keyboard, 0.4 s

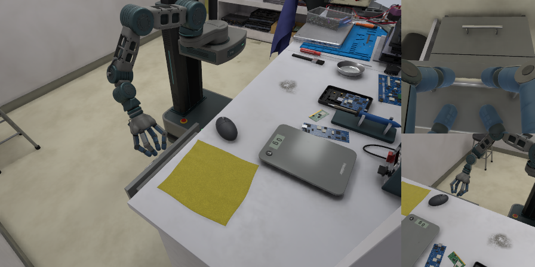R -218 721 656, 41 79 -47, 91 -35 20, 47, tips 0 -34 157, 34 0 157, 0 33 156, -32 0 157. Camera 1266, -3 70 72, 100 4 0

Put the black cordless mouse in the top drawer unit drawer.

> d3 r82 s3 i9 e4 j5 z45 thumb 0 -27 0 index 26 0 -1 middle 0 27 0 ring -28 0 0
